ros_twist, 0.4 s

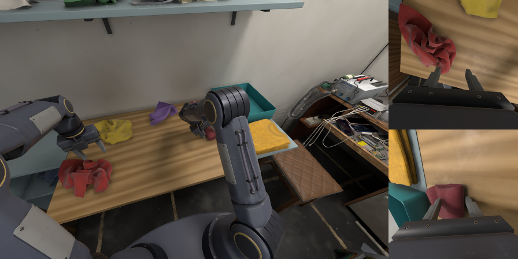R 548 -252 813, 6 -54 -84, -9 84 -54, 61. L 467 277 940, 0 0 -100, 25 -97 0, 60. Base. Camera 49 -22 1422, 65 -19 -73, -28 -96 0

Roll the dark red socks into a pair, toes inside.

right_twist: {linear: {x: 0.000, y: -0.010, z: -0.007}, angular: {x: -0.08, y: 0.00, z: 0.01}}
right_gripper: {position: 0.054}
left_twist: {linear: {x: -0.001, y: 0.001, z: 0.000}, angular: {x: 0.00, y: 0.00, z: 0.00}}
left_gripper: {position: 0.060}
cmd_vel: {linear: {x: 0.000, y: 0.000}, angular: {z: 0.000}}
